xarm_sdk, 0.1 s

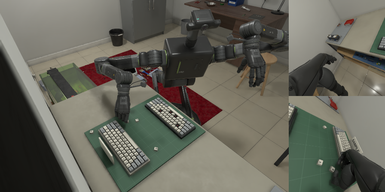R 451 -424 33, -1 -7 -100, 99 -11 0, 9, tips 17 30 106, 18 64 108, 7 44 74, -9 40 66, -22 39 59. L 458 172 243, 0 0 -100, -100 0 0, 96, tips 15 12 123, 21 -106 124, 4 -106 125, -13 -107 122, -28 -104 102. Base. Camera 1112 -401 754, -75 9 -65, 13 99 -2
right.set_servo_cartesian([450.8, -423.5, 33.4, 179.9, 3.8, 83.5])
right.set_gripper_position(80)
right.move_thumb(16.9, 29.7, 106.3)
right.move_index(17.6, 64.0, 108.0)
right.move_middle(6.5, 43.6, 74.4)
right.move_ring(-9.4, 39.7, 65.8)
right.move_little(-21.6, 39.4, 59.3)
left.set_servo_cartesian([458.2, 172.1, 243.3, -179.8, 0.0, -89.9])
left.set_gripper_position(850)
left.move_thumb(15.1, 12.0, 123.1)
left.move_index(21.1, -105.7, 124.2)
left.move_middle(4.0, -106.2, 125.3)
left.move_ring(-12.5, -106.9, 121.5)
left.move_little(-28.1, -104.4, 102.2)
base.move(0.0, 0.0, 0.0)

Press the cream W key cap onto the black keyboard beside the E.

right.set_servo_cartesian([450.4, -423.5, 33.2, 179.8, 3.9, 83.4])
right.move_thumb(17.6, 28.8, 106.6)
right.move_index(17.4, 64.0, 108.0)
right.move_middle(6.5, 43.6, 74.5)
right.move_ring(-9.5, 39.7, 65.9)
right.move_little(-21.5, 39.4, 59.3)
left.set_servo_cartesian([458.0, 171.8, 243.2, -179.8, 0.0, -89.9])
base.move(0.0, -0.1, 0.0)
